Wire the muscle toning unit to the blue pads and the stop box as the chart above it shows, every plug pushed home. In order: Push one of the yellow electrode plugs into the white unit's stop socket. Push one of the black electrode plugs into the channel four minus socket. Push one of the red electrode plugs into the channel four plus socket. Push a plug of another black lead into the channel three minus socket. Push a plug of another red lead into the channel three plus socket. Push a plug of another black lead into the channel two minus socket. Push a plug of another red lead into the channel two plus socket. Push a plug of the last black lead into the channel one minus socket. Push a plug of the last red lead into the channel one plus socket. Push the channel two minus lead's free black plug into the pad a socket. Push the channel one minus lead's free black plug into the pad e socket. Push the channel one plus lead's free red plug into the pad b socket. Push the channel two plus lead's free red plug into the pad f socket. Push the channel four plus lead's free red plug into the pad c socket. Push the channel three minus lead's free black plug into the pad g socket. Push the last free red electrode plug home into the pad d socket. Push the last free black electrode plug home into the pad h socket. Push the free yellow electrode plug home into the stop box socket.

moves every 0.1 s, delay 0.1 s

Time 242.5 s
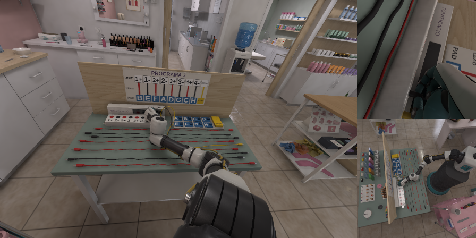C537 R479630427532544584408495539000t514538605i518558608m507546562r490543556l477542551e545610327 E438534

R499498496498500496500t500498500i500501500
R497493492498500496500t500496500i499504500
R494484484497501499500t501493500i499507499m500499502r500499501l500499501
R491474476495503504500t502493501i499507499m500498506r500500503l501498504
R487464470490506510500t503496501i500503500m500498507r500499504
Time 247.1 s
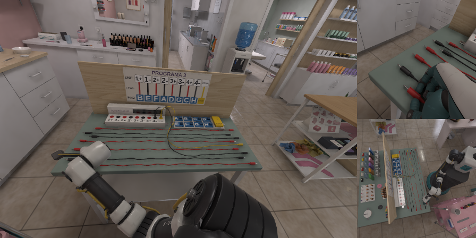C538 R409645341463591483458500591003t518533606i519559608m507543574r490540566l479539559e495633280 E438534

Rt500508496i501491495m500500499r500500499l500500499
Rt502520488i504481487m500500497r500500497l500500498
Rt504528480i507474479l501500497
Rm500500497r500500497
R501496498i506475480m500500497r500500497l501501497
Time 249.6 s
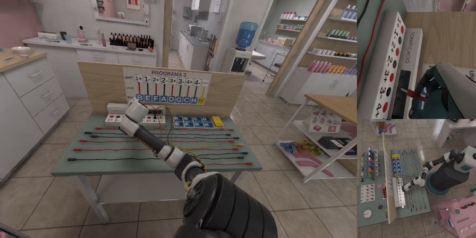C538 R464614416534558574411495545000t517536606i519556608m507545562r490543555l478542550e531613327 E438534

R518523527510495491500t503519488i504481487r500500501
R508517515507497494500t504522485i505479484
R503508505
Rt503519488i504482487m500500499r500501499
Rt502514492i503485491l500500499
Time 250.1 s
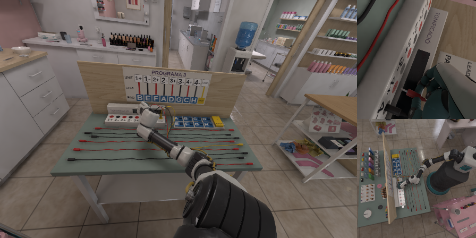C538 R471623427535543583408500539000t517536605i519556608m507545562r490543556l478543551e535613326 E438534

Rt502513493i503486492
Rl500499500
hold
R500500499
R499503500
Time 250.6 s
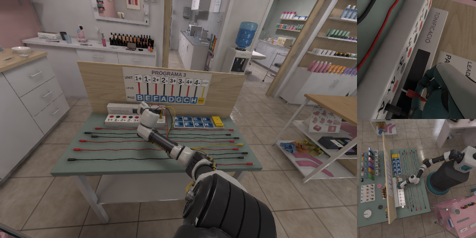C538 R471623427535544583408500539000t517536606i519556608m507545561r490544555l477542550e534613326 E438534

R499506500
R500505500
R500503499
R500500498
R500501497t503515491i503485490m500500501r500499501l501500501
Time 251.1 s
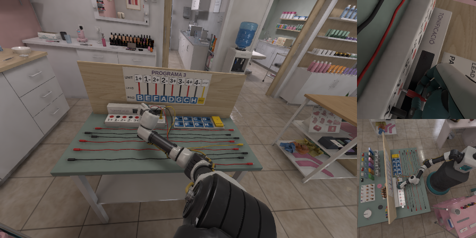C538 R470626427535543583408500539000t517536606i519556608m507545561r490544555l477542550e533614325 E438534

R501502497t503518489i504483488
R500503496t504521486i505480485
R500503495t505523484i505478483
R500503494t506526481i506476480
R500501496i506475480
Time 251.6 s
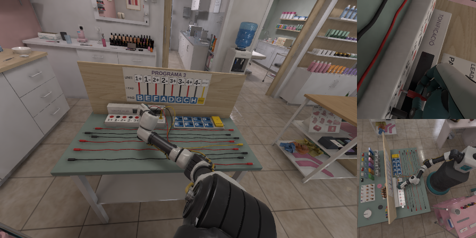C538 R470627426535543583408500539000t516536606i519556608m507545562r490543556l478542551e533615325 E438534

Ri506476480
Rt506527478i507474477
hold
hold
R500501498500500501500
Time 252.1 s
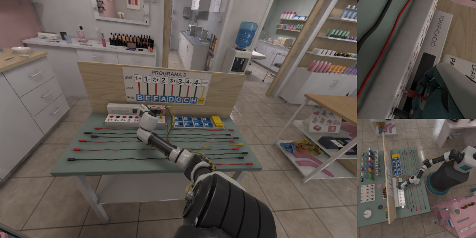C538 R470627426535543583408500539000t516537606i518557608m507545562r490543556l478542551e533615324 E438534

R500504497
R501506497500500502500
R501506498
R501507498500500502500
R500509497
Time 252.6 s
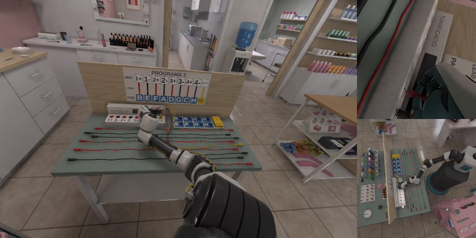C538 R470628426534543584408498539000t515537605i518557608m507545562r490543556l478542551e534616324 E438534

R501511498500500502500
R501510498
R501512498
R501514499499501501500
hold
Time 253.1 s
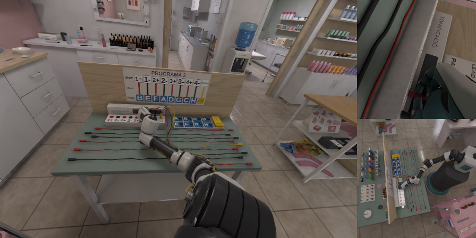C537 R470630426533542584408494538000t514538605i518557608m507545562r490543556l478542551e534616324 E438534

R501513499
hold
Rt508525480
hold
R501511499t505517489i504481487
R500507499498500498500t501503499i501496499
R500502498497500496500t501498500i500501500
R499496496498500496500t501496500i499504500
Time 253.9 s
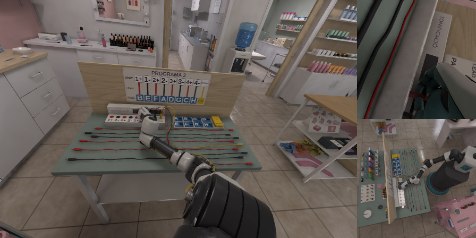C538 R470631426533544584408495539000t512537605i519558609m507545562r490543556l478542551e534616324 E438534

R496488491498501497500t502493500i499508499m500499502r500499501l500499501
R493480482497502501500t503492502i499507499m500498506r500498504
R489473474495505506500t503495502i499504500m500498507l501498505
R487464472491510513500t503499501m500499507r500499507l501499504
R482463473487513519500i500499500m499500506l501498504
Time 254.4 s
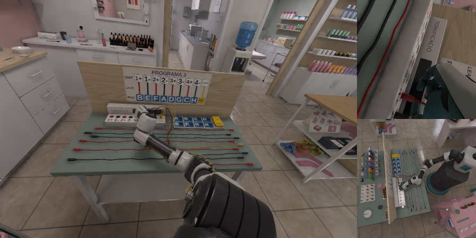C538 R467624418536550579410496543011t516528606i517566608m507543569r490541560l478540554e532617323 E438534

R476474476485514521500r500500504l501499503
R470490479484515522500r500500502
R465501480484515522500l500500502
R463505481484515522500r500500501
R464507481485515522500
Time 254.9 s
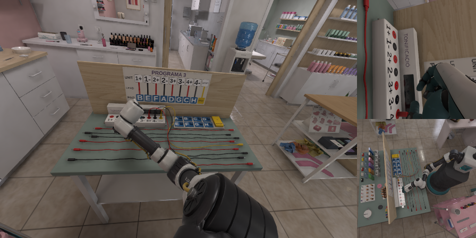C538 R452618406527580553429480567010t517529606i517565608m506543573r490540565l479538558e511618320 E438534

R465507481485515522500l500501501
R465508481485515521500
R465507481485514521500
R465508481485514522500
R466509481485515522500
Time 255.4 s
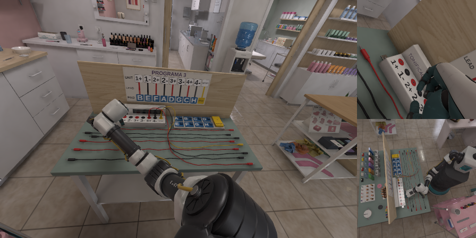C538 R433623396503597525458479588010t517529606i517565608m506543573r490540566l479539560e495618315 E438534

R466509481485515522500
R466511480484514522500
R467513481485514521500
R472516482487512518500
R479516485491509514500
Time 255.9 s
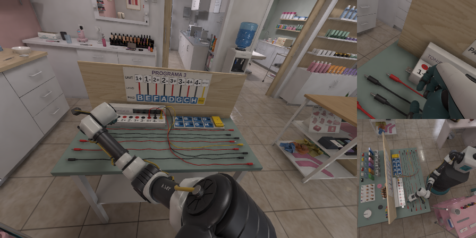C538 R414630386470595502488494599010t517529606i517565608m506543573r490540566l479539560e487618309 E438534

R487512490494506509500
R495505495
hold
hold
hold
R496505499500499500500
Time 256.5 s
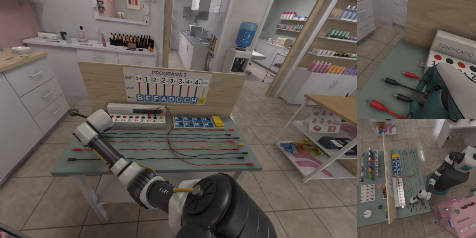C538 R409634383459591498495500600010t517529606i517565608m506543573r490540566l479539560e486619307 E438534

R492512499501498501500
R489517499
R490517499501498500500
R493514499
R498510499500499500500
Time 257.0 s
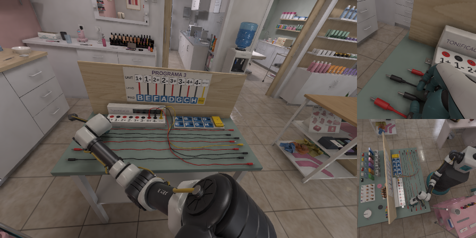C538 R405641383459591497492500600010t517529606i517565608m506543573r490540566l479539560e484618306 E438534

R500508499
R501507499
hold
hold
hold
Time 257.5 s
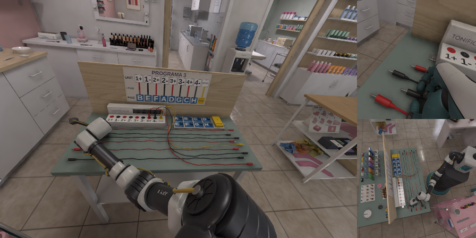C538 R404645383459591497492499600010t518529606i518565608m506543573r490540566l479539560e484619306 E438534

hold
R500502498
Rt500504501i501495500
hold
Ri500495500
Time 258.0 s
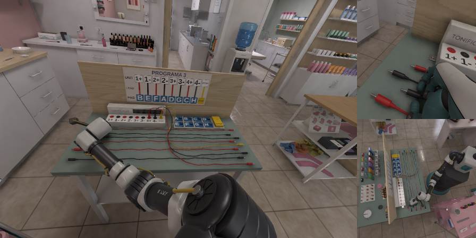C538 R404645383459591497492499600007t518531606i518563608m506543573r490540566l479539560e484619306 E438534

Ri500495500
Rt499502500i500495500
Rt500503500i501495500
Rt500503500i501495500
R501502498t500505498i501494497
